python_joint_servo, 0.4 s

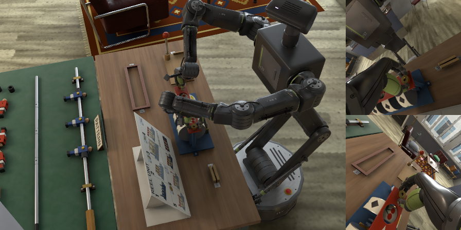R joints 113 24 -119 101 97 -104 162, 449 -189 1027, -1 -1 -100, -4 -100 1, 22, tips 14 27 124, 24 64 125, 6 65 126, -10 43 56, -22 42 51. L joints 94 6 -98 49 124 -114 -134, 484 63 1028, 0 -1 -100, 100 -3 0, 21, tips 14 -28 124, 24 -64 126, 6 -64 127, -10 -42 56, -22 -41 51. Torso joints 457. Base. Camera 883 1036 2392, -19 -60 -77, -94 35 -4
right.servo_j([1.975, 0.412, -2.069, 1.764, 1.688, -1.821, 2.820])
right.gripper.move(0.022)
right.move_thumb(0.014, 0.027, 0.124)
right.move_index(0.024, 0.064, 0.125)
right.move_middle(0.006, 0.065, 0.126)
right.move_ring(-0.010, 0.043, 0.056)
right.move_little(-0.022, 0.042, 0.051)
left.servo_j([1.648, 0.103, -1.710, 0.863, 2.167, -1.991, -2.340])
left.gripper.move(0.021)
left.move_thumb(0.014, -0.028, 0.124)
left.move_index(0.024, -0.064, 0.126)
left.move_middle(0.006, -0.064, 0.127)
left.move_ring(-0.010, -0.042, 0.056)
left.move_little(-0.022, -0.041, 0.051)
torso.move(0.457)
base.move(0.000, 0.000, 0.000)

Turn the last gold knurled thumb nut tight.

right.servo_j([2.037, 0.493, -2.097, 1.975, 1.472, -1.695, 2.535])
right.gripper.move(0.037)
right.move_thumb(0.015, 0.021, 0.124)
right.move_index(0.023, 0.072, 0.125)
right.move_middle(0.006, 0.073, 0.125)
right.move_ring(-0.010, 0.041, 0.060)
right.move_little(-0.021, 0.040, 0.056)
left.servo_j([1.644, 0.241, -1.681, 0.988, 2.277, -1.786, -1.945])
left.gripper.move(0.038)
left.move_thumb(0.015, -0.022, 0.124)
left.move_index(0.024, -0.072, 0.125)
left.move_middle(0.006, -0.074, 0.125)
left.move_ring(-0.010, -0.041, 0.060)
left.move_little(-0.022, -0.040, 0.055)
torso.move(0.456)
